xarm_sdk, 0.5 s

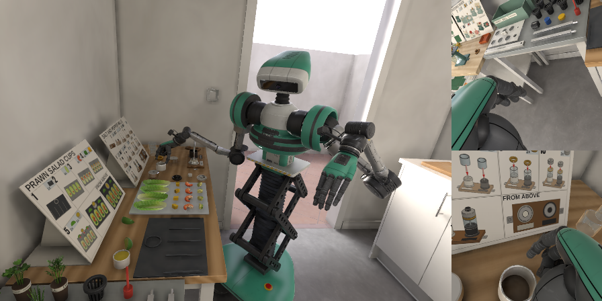R 326 -556 850, 38 5 -92, 15 -99 0, 46, tips 15 5 124, 15 88 125, 6 44 74, -10 40 66, -21 39 60. L 371 386 1064, 0 0 -100, -100 0 0, 96, tips 15 12 123, 21 -106 124, 4 -106 125, -13 -107 122, -28 -104 102. Base. Camera 1052 570 1397, -71 -62 -33, -68 73 10
right.set_servo_cartesian([326.0, -556.4, 850.0, 179.7, -22.4, 8.6])
right.set_gripper_position(411)
right.move_thumb(14.8, 4.7, 124.4)
right.move_index(14.6, 88.4, 125.4)
right.move_middle(6.5, 43.9, 73.9)
right.move_ring(-10.1, 40.2, 65.9)
right.move_little(-21.1, 39.3, 59.6)
left.set_servo_cartesian([370.5, 385.7, 1064.1, 180.0, 0.0, -90.0])
left.set_gripper_position(850)
left.move_thumb(15.1, 12.0, 123.1)
left.move_index(21.1, -105.7, 124.2)
left.move_middle(4.0, -106.2, 125.3)
left.move_ring(-12.5, -106.9, 121.5)
left.move_little(-28.1, -104.4, 102.2)
base.move(0.0, 0.0, 0.0)

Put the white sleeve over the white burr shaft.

right.set_servo_cartesian([328.3, -556.0, 826.5, 179.8, -22.4, 8.6])
right.set_gripper_position(410)
right.move_thumb(14.8, 4.8, 124.4)
right.move_index(14.7, 88.5, 125.4)
right.move_middle(6.5, 43.8, 73.6)
right.move_little(-21.1, 39.0, 59.2)
left.set_servo_cartesian([370.7, 385.7, 1064.0, 180.0, 0.0, -90.0])
